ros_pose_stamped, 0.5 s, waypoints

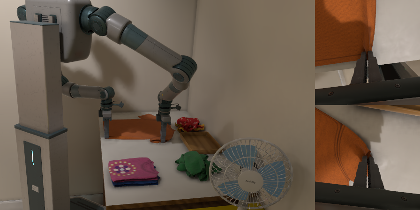R 360 -444 794, 0 0 -100, -76 -65 0, 4. L 221 -145 794, 0 0 -100, -76 -65 0, 5. Base. Camera -1088 -1136 1539, 84 43 -32, 47 -88 5
right_pose: {position: {x: 0.3596, y: -0.4439, z: 0.7944}, orientation: {x: 0.907, y: -0.420, z: 0.002, w: 0.001}}
right_gripper: {position: 0.0045}
left_pose: {position: {x: 0.2213, y: -0.1446, z: 0.7944}, orientation: {x: 0.908, y: -0.419, z: -0.002, w: 0.001}}
left_gripper: {position: 0.0050}
base: {forward: 0.0000, left: 0.0000, turn_left: 0.000}

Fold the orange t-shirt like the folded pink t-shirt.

right_pose: {position: {x: 0.3631, y: -0.4420, z: 0.7904}, orientation: {x: 0.908, y: -0.420, z: 0.000, w: 0.001}}
right_gripper: {position: 0.0000}
left_pose: {position: {x: 0.2248, y: -0.1427, z: 0.7924}, orientation: {x: 0.908, y: -0.418, z: 0.001, w: 0.000}}
left_gripper: {position: 0.0000}
base: {forward: 0.0001, left: -0.0001, turn_left: 0.000}
